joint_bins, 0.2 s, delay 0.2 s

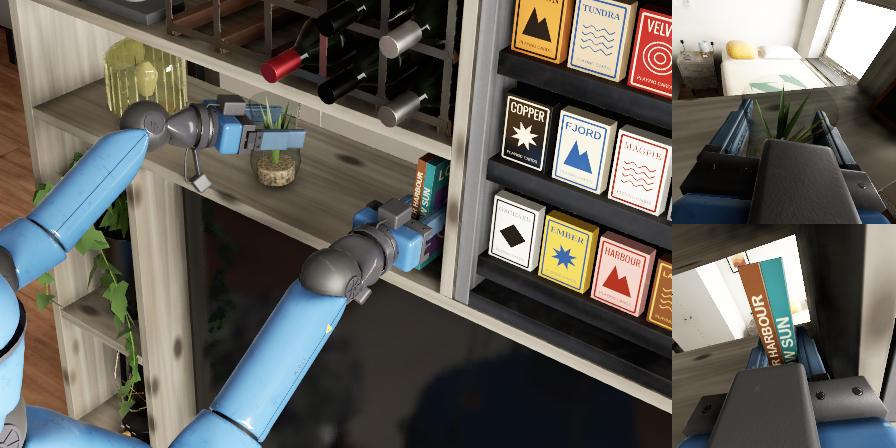R joints -2 35 86 -4 -31 7, 827 -204 1350, 100 0 0, 0 -100 -8, 32. L joints -1 49 67 34 -45 -31, 874 105 1349, 89 -41 -21, -42 -91 0, 75. Torso joints 830. Camera -282 -907 2144, 67 52 -53, 63 -78 2

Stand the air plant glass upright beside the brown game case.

128 129 127 124 127 129 70 128 128 128 128 128 128 190 128
